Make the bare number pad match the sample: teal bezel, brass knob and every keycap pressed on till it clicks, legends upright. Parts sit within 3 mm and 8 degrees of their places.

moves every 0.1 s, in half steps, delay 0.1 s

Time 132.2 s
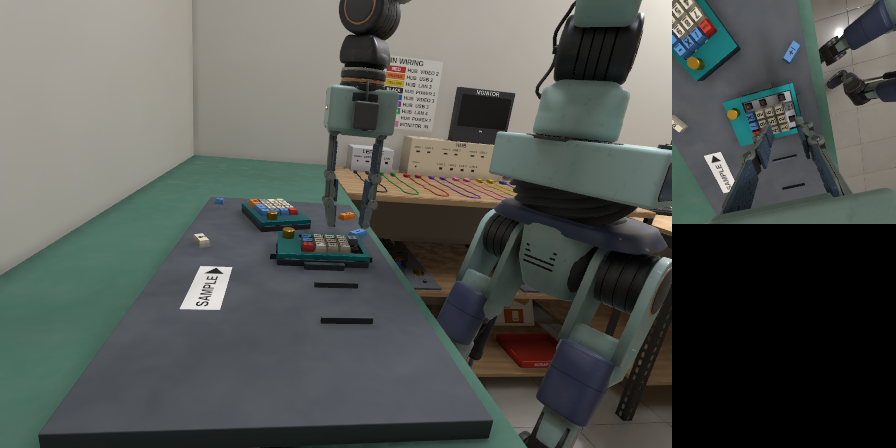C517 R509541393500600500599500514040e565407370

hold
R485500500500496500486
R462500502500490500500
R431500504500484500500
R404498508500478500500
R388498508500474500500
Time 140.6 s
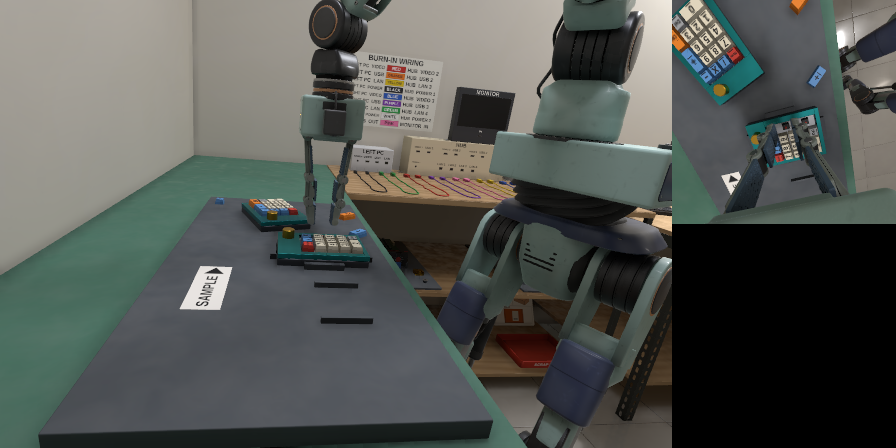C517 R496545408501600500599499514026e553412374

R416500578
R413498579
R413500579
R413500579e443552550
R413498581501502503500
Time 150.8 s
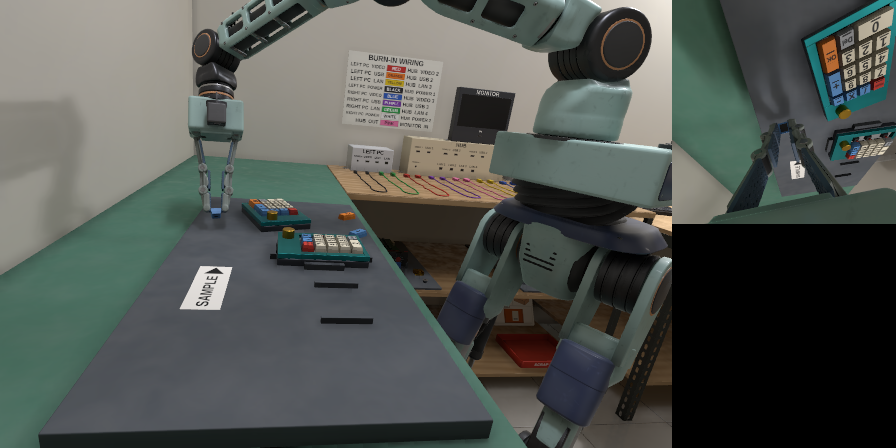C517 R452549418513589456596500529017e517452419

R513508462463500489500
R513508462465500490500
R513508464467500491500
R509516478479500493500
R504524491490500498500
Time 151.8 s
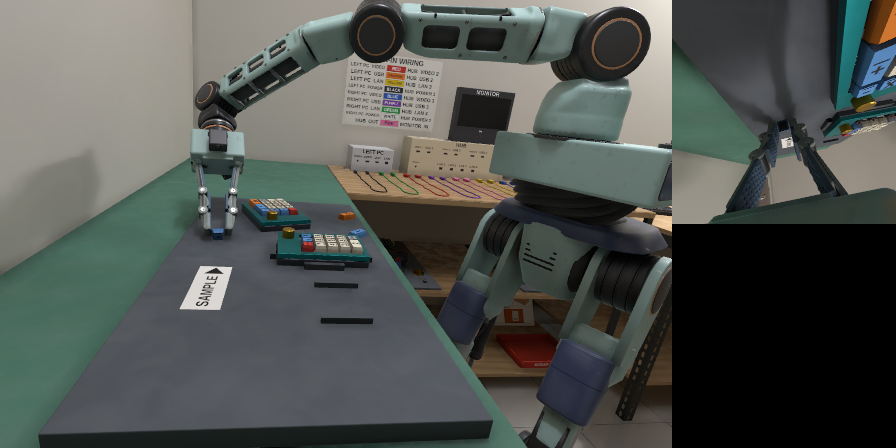C517 R456555407521568430596500529027e516469431

R500498500
R500490500
R500480500
R500474500e501478487
R501476498
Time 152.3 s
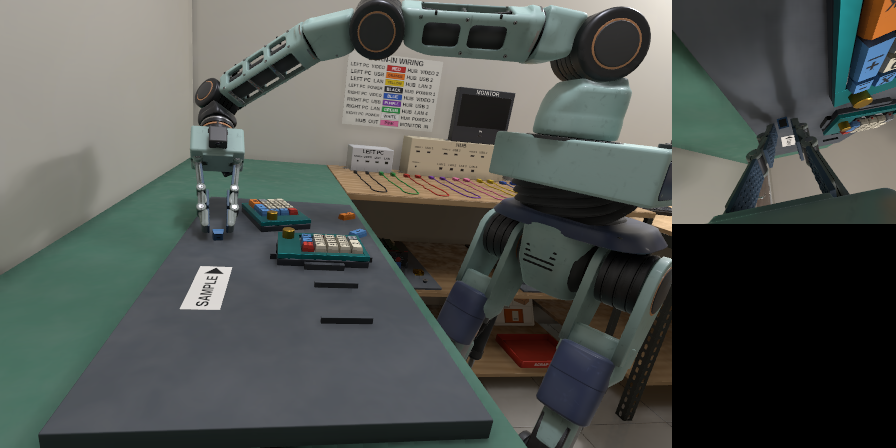C517 R456553408521568430596500529027e516467430

R501486498
hold
hold
hold
R499498497513500505500
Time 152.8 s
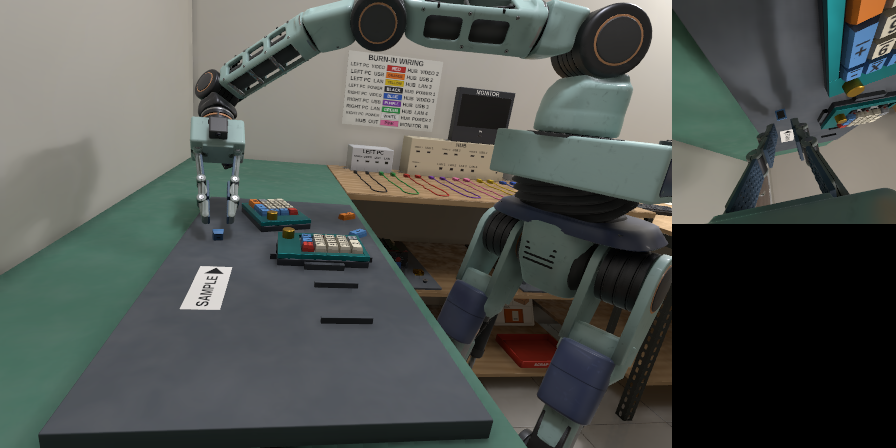C517 R456549407521568430596500529027e516464429

R500496496529500510500
R504492491534500512500
R504496495535498510500
R503496497535498510500
R502496494533498509500
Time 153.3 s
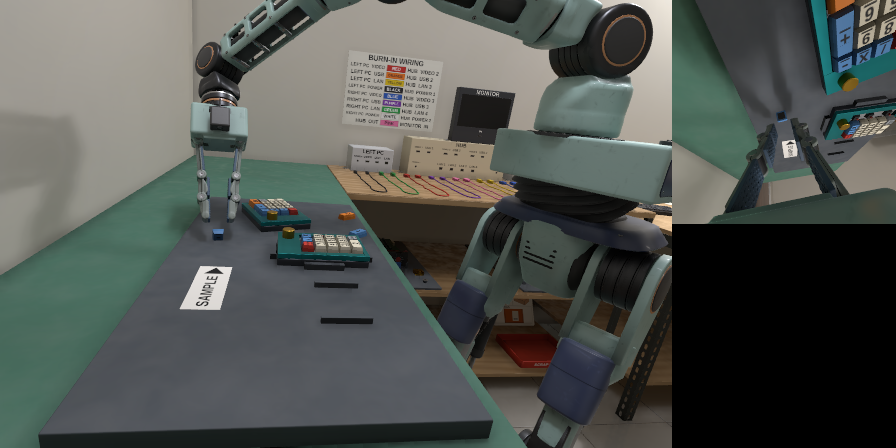C517 R456549406515585450595501530027e518449415

R503496493533500509500
R502498494535500510500
R503498493534498512500
R503498493533498509500
R502498494533498509500e532492422
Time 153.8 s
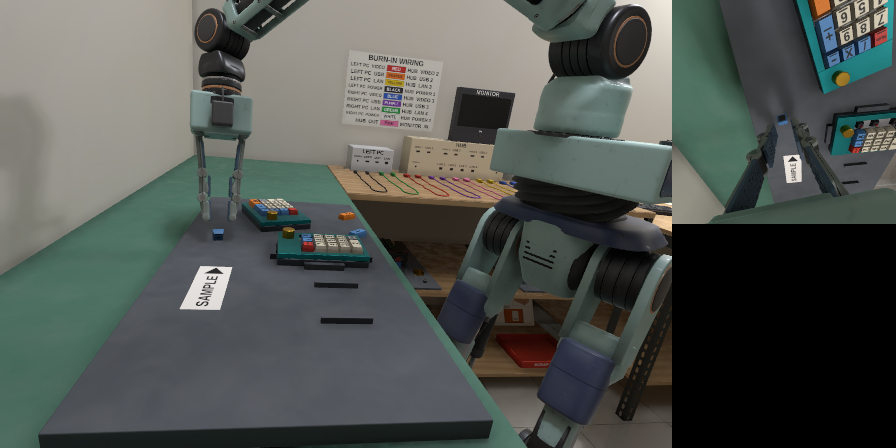C517 R457548405506597478595502531027e525437395

R502500494533500509500
R503500493535500510500
R503500493535500510500
R503502493533498509500
R502502494532498511500
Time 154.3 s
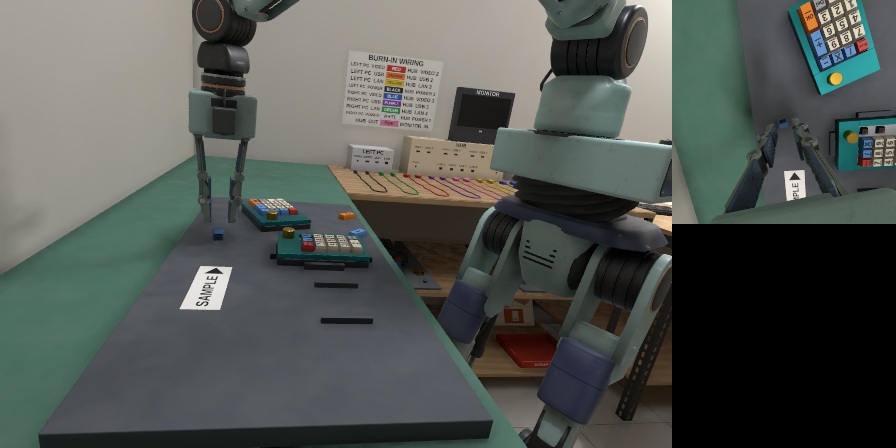C517 R457547403496600509595501532027e534436375

R502502494532500511500
R505502493533500509500
R503502493535498510500
R502502494534498512500
R502502494532500511500
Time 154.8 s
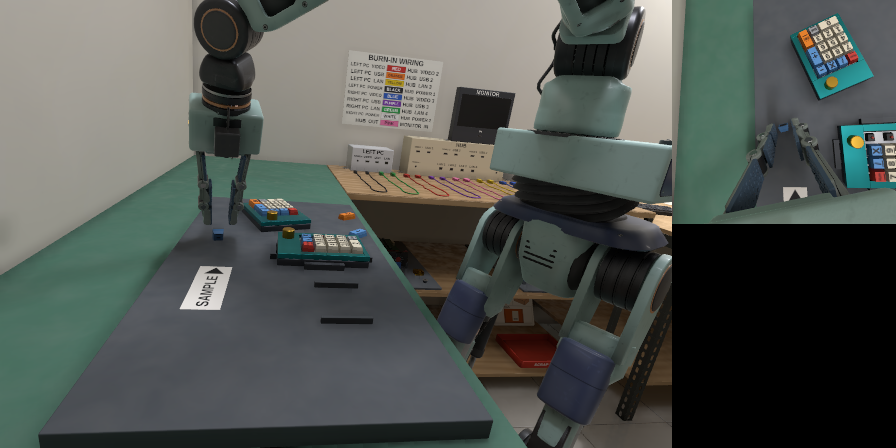C517 R458548401486591539594501534027e545445358

R502502494531500508500
R502502496519500506500
R501502498507500503500
hold
hold
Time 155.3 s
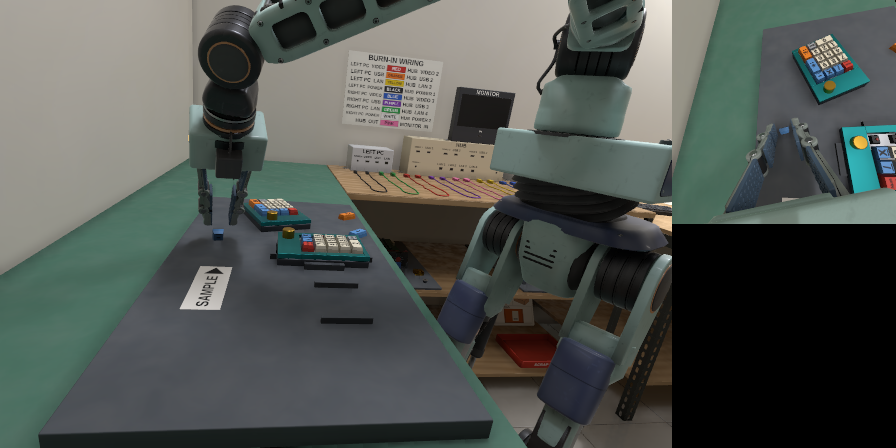C517 R458548400480582554594500534027e552457349

R498508499
R498514499500498500500
R498516499
R498516499
R498520499
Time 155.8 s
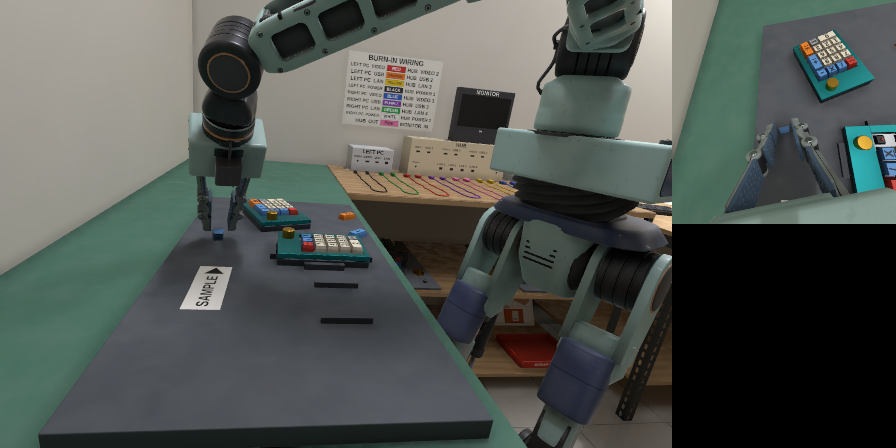C517 R458551400480582554594500535027e552458349

R498524499e498522499
R500516500
hold
hold
R500500500500500500473
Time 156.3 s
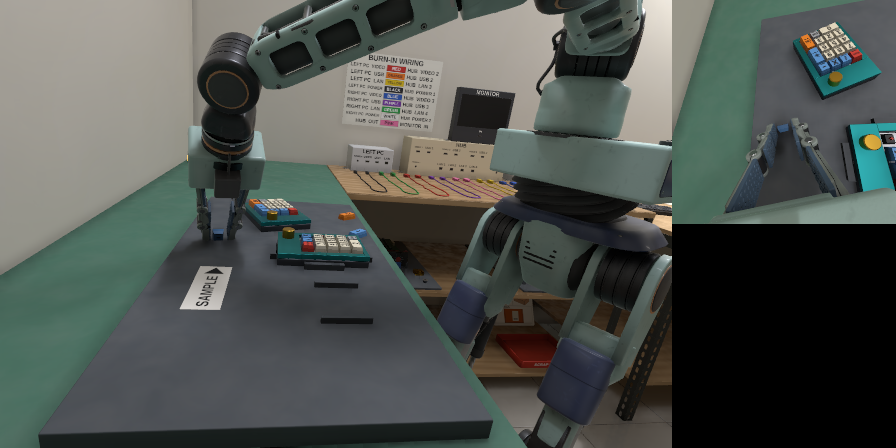C517 R458555400480582554594500535027e552462349

hold
hold
hold
hold
hold
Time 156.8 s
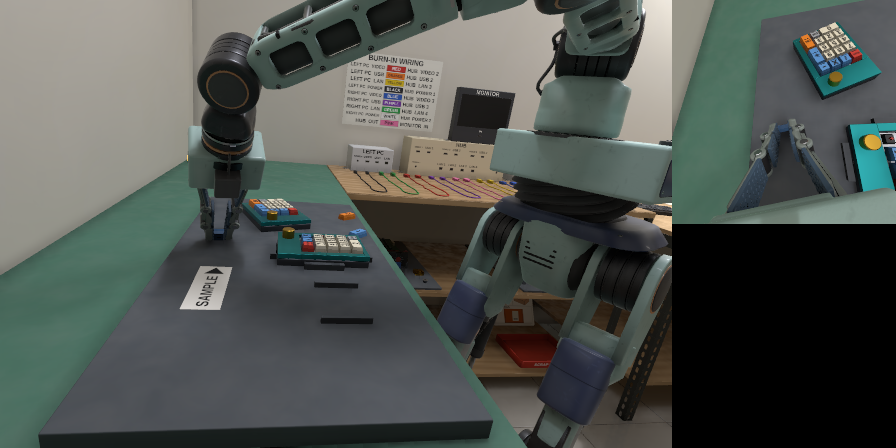C517 R458555400480582554594500535017e552462349

hold
hold
R500492500
R500484500498500499500
R502486501486504498500
R501494503474508496500
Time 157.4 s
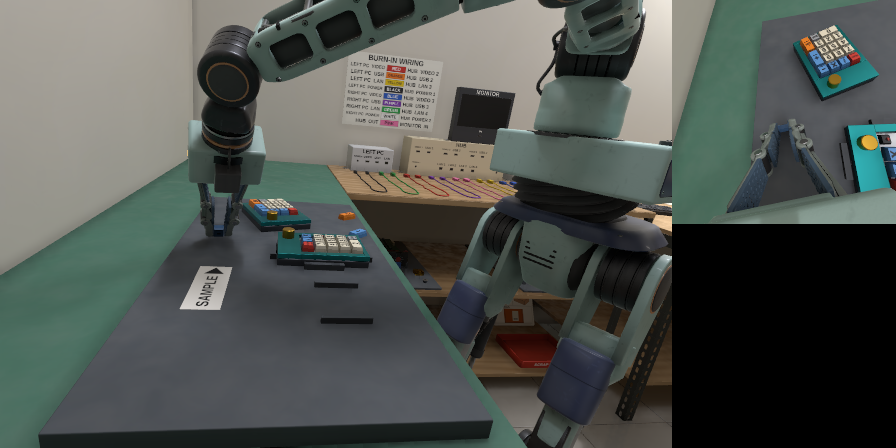C517 R458553400480583552594500534017e552460349

R503496503467508495500
R503496503466508494500
R501496503465508496500
R501498503465508496500
R503498503466508494500
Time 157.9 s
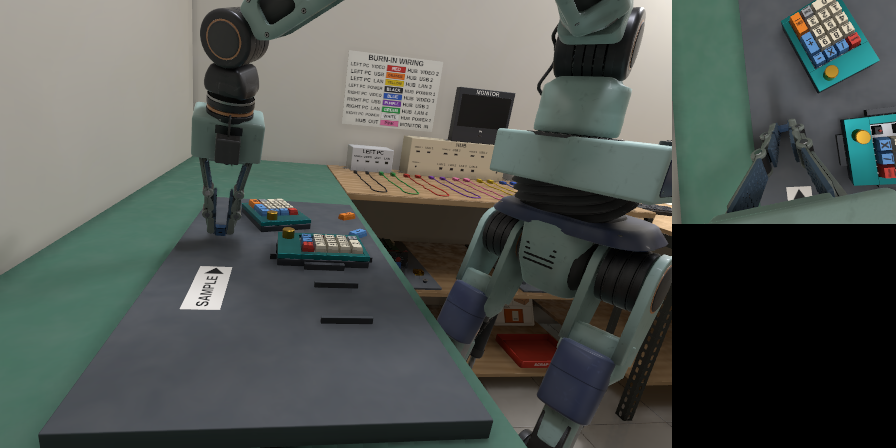C517 R458552401487596526596506526017e543444360

R503498503466510494500
R503498503466510494500
R503498503467508497500
R502500505467508497500
R502500505466508494500
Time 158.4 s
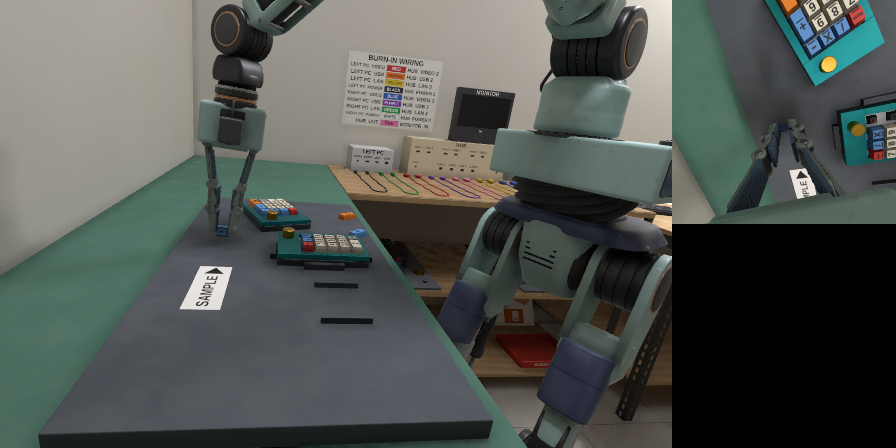C517 R459551402492600496598508515017e535434377

R503500503466508494500e471494564
R503500503465508496500
R503502503465508496500
R502500505467508495500
R503502503467508495500
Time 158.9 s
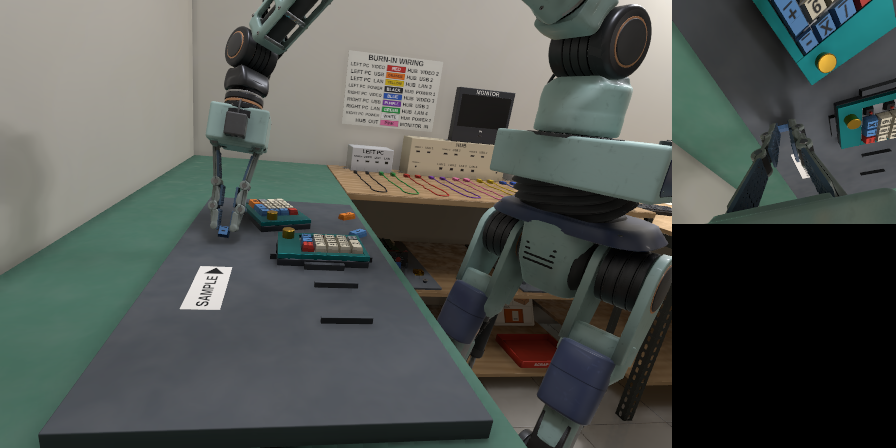C517 R460551403495594465600507505017e527432395

R503502503467510497500
R502502505465510496500
R503502503466508494500
R503504503467508495500
R505504504469508496500
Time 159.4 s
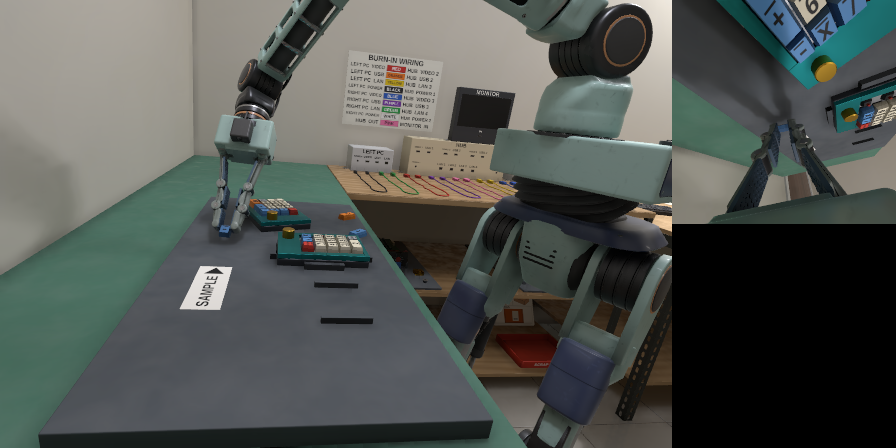C517 R461552404496579438600502495017e521437412

R504508502479506498500
R500512500
R501512498
R500508500502500501510
hold
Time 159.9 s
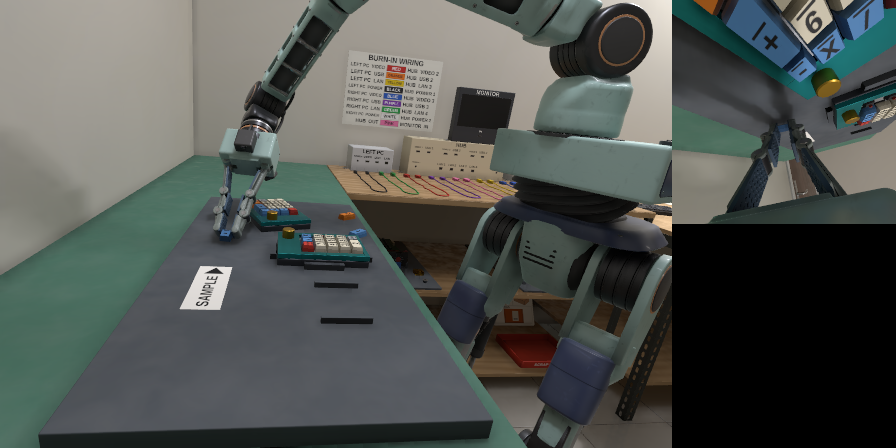C517 R461554404494571429600500492017e519442420

R500502500500500500500
hold
hold
R500492500
R500482500
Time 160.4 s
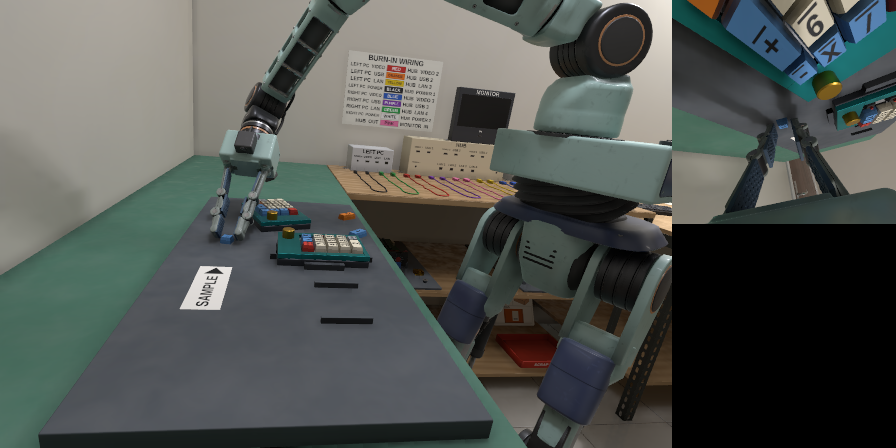C517 R461555404494571430600500492027e519443420

R500478500
R500480500503500499500e505486487
R501488498513500499500e508478464
R500492494527500498500
R500494494534500497500
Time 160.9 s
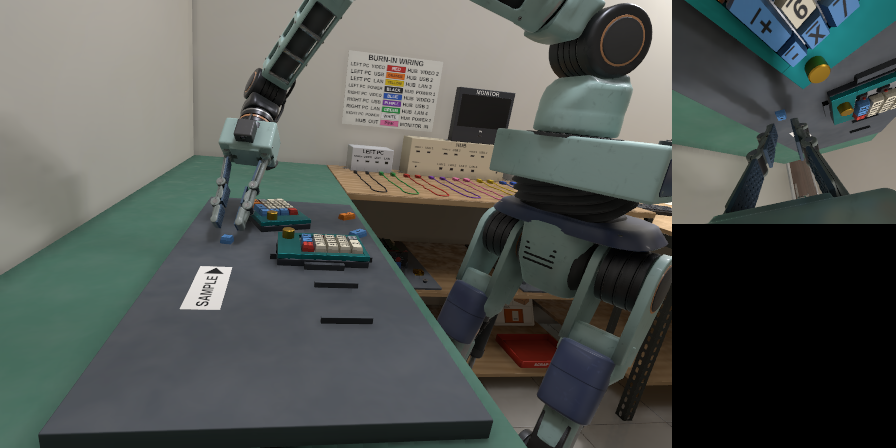C517 R461550404494575435600500491027e520438417

R500496494536500496500
R500496496536500497500
R500494494534500497500
R500496494534500497500
R499496493536500497500
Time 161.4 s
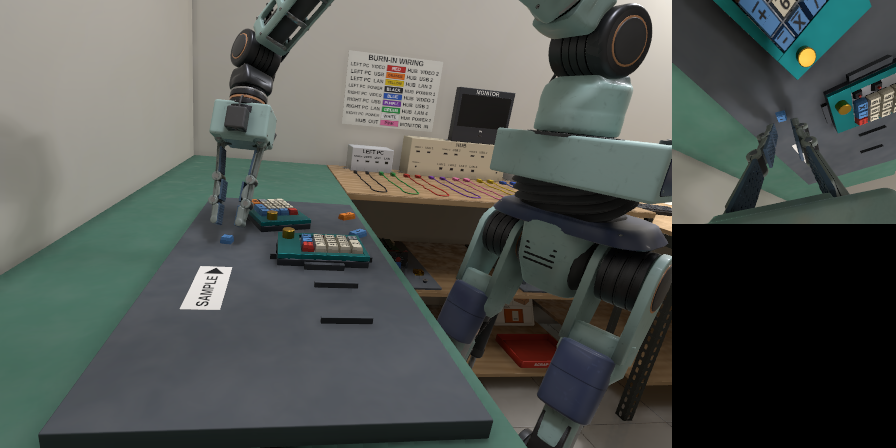C517 R461549403497592462600500491027e526431399

R499498493536500496500
R500498494535500495500
R499498493534500497500
R499498493533500498500
R500500496522500498500
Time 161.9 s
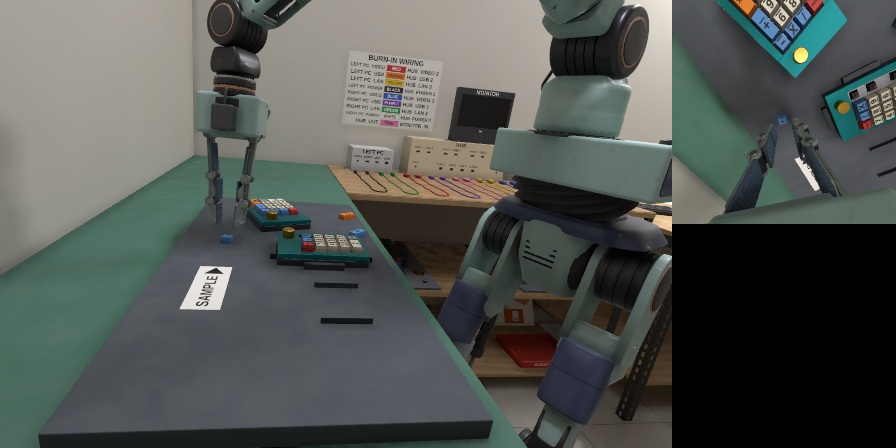C517 R461548401499600493600500491027e533432381

hold
R501500503
hold
hold
hold
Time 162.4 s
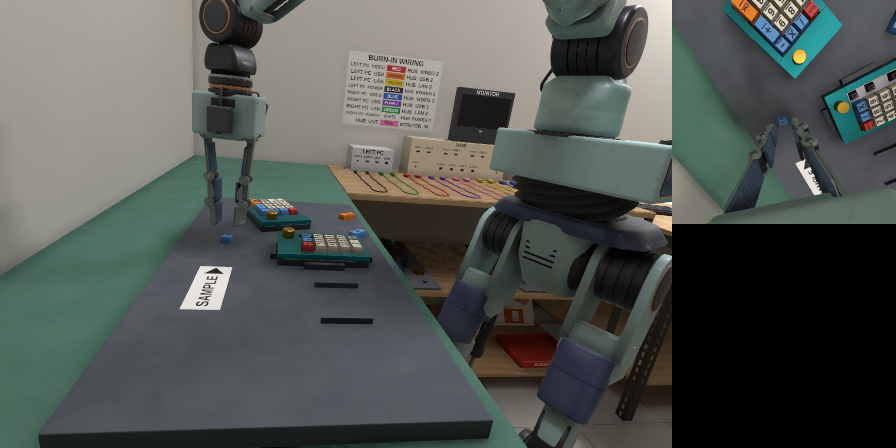C517 R461548401500600500600500491027e535434376

R500494500
R500490500
R499498502
R500510504
R500516506
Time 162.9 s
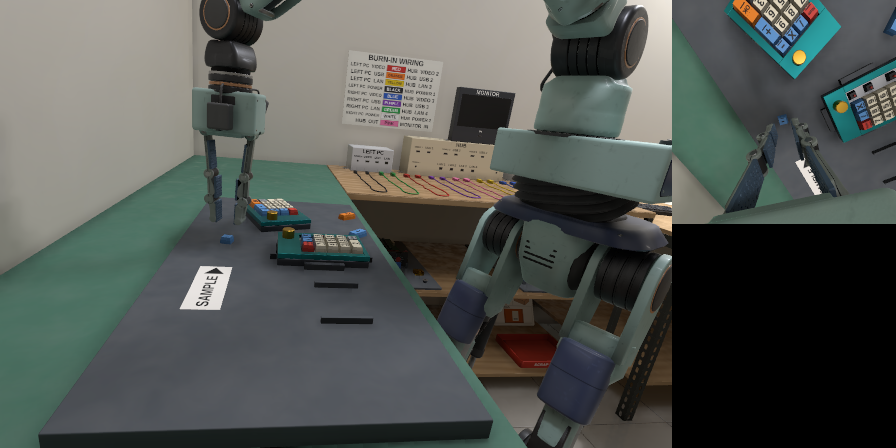C517 R461547401500600500600500491027e535434376

R498514504
hold
R500502500
hold
hold
R500514500
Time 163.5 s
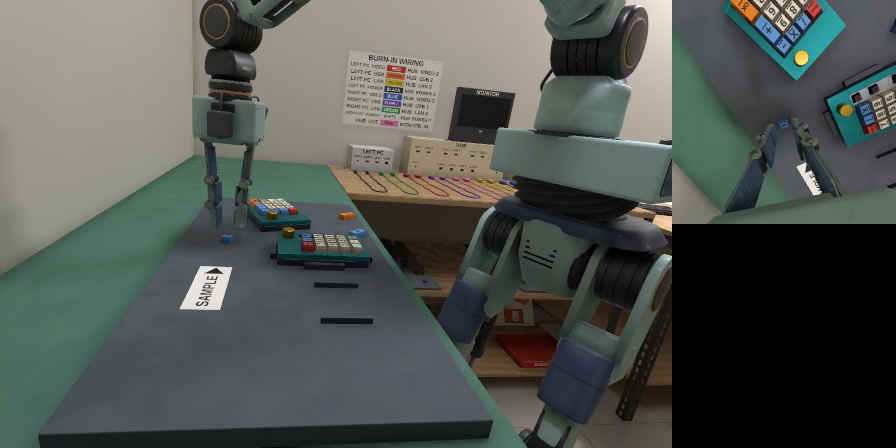C517 R461549402500600500600500491027e534435377

R500526500e495520496
R498524499
R499512497
R500506500
hold
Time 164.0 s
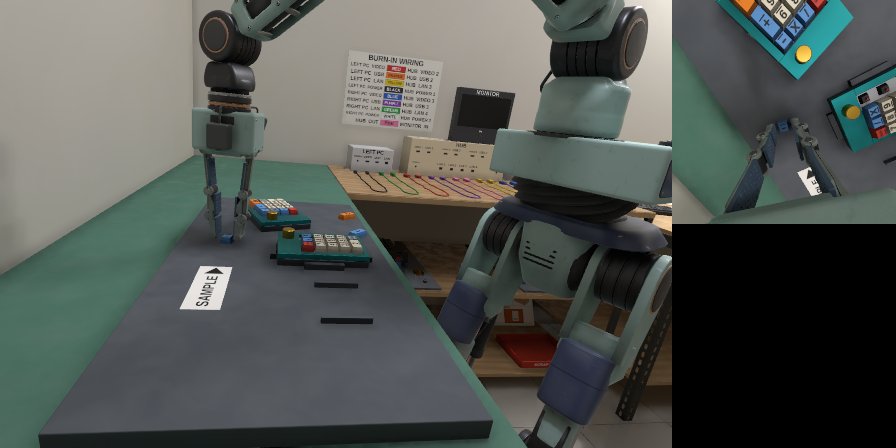C517 R461554401500600500600500491027e533439376

hold
R500498500500500500473
hold
R500500500
hold
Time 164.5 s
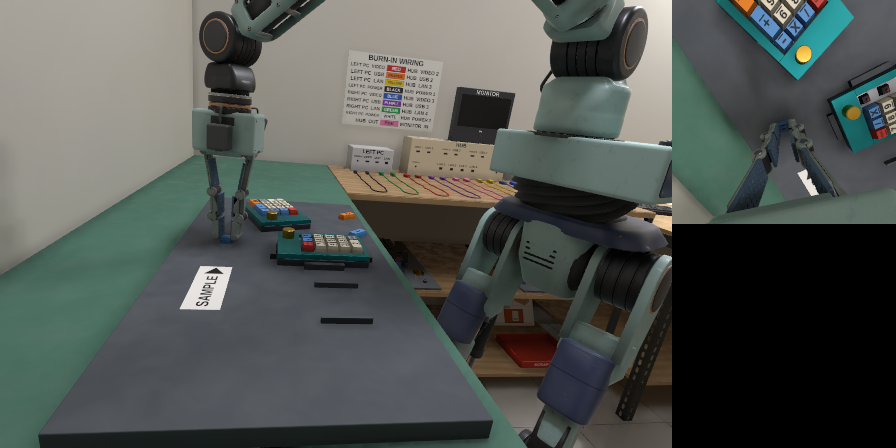C517 R461554401500600500600500491014e533439376

hold
hold
hold
hold
R500500500500500500513
hold
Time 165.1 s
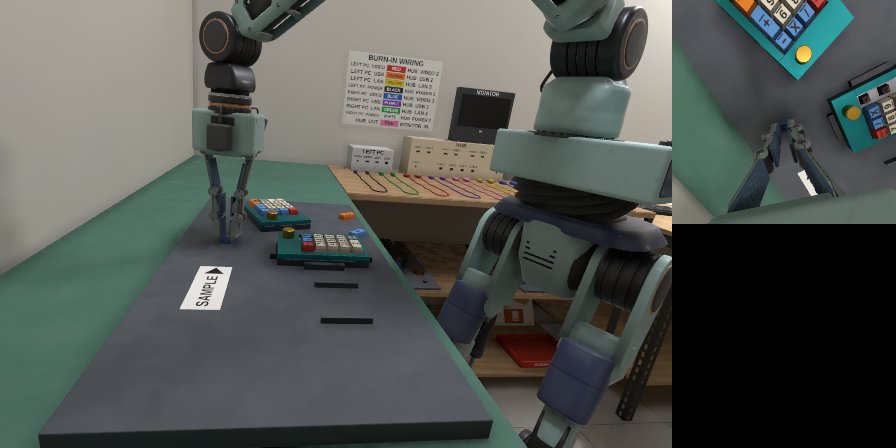C517 R461554401500600500600500491013e533439376

hold
hold
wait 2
R500494500
R500484500
R500478500
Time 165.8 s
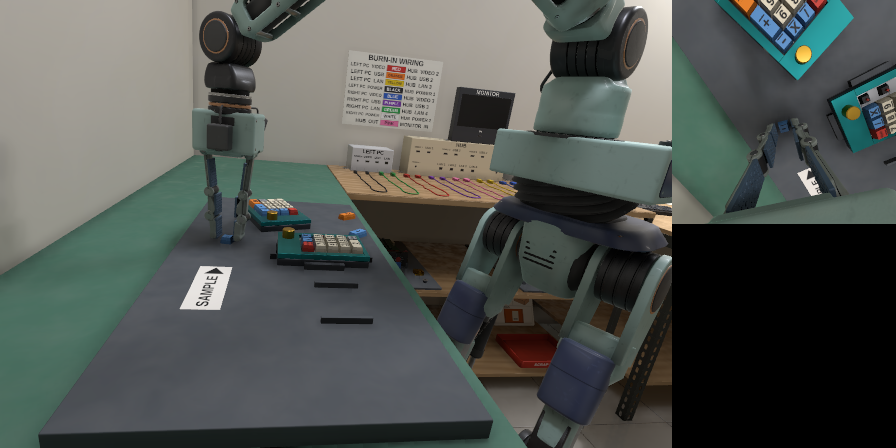C517 R461554401500600500600500491026e533438376

R500480500
R500486500
hold
hold
hold
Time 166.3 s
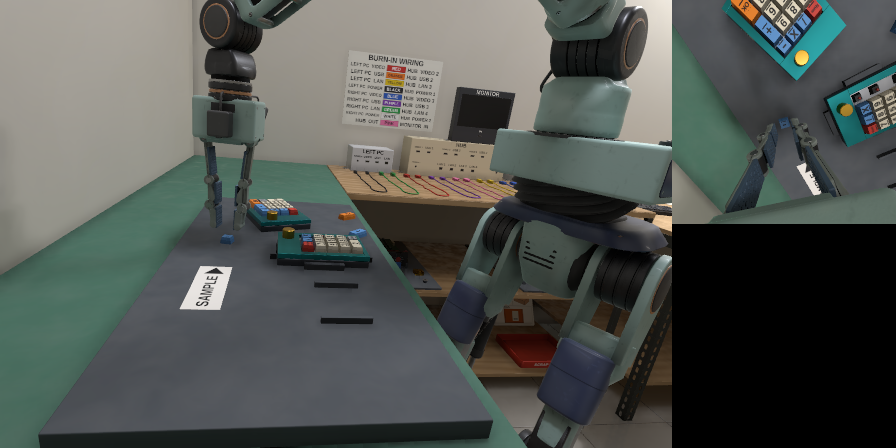C517 R461549402500600500600500491026e534436376

R500514500
R501526498
R501526498
R500514500
hold
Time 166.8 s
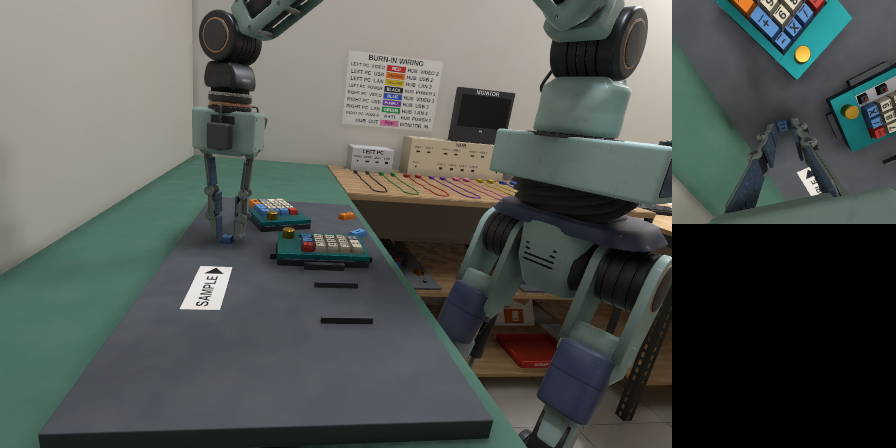C517 R461554401500600500600500491026e533438376

hold
R500500500500500500474
hold
hold
hold
hold
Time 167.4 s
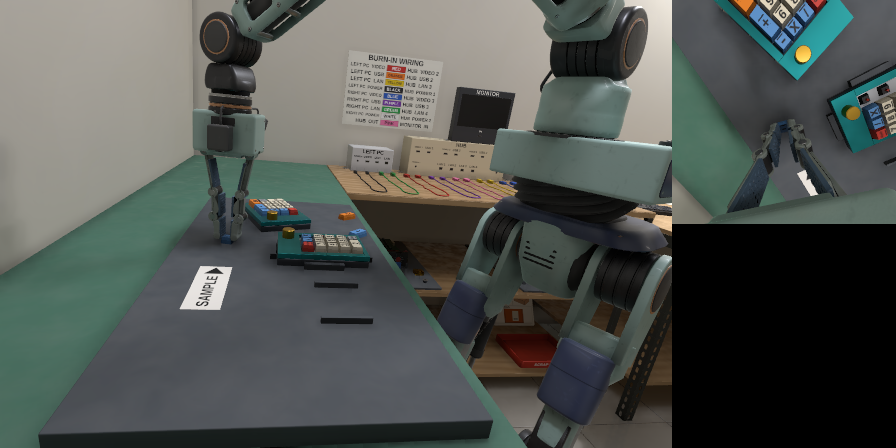C517 R461554401500600500600500491014e533438376

hold
hold
hold
R502486501500502500500
R506470500500508500500
